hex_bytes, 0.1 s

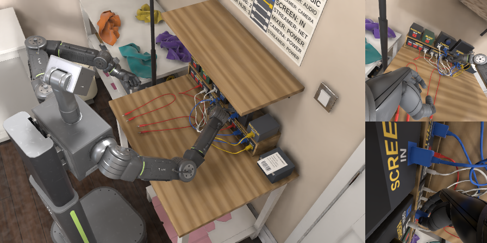R 219 1279 1144, -1 1 100, 0 100 -1, 7, tips 12 29 104, 20 49 105, 5 49 106, -8 36 47, -18 35 43. L -170 1203 1136, 44 47 -77, -66 -41 -63, 10, tips 15 -23 91, 15 -55 91, 6 -37 63, -8 -34 55, -18 -33 50. Base. Camera 1395, 3 78 62, 100 -4 0

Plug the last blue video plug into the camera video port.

800800800800800800FFF800800800800800800800800800800800800800800800800800800800800800DF3800800800800800800800800800800800800800800800800800800
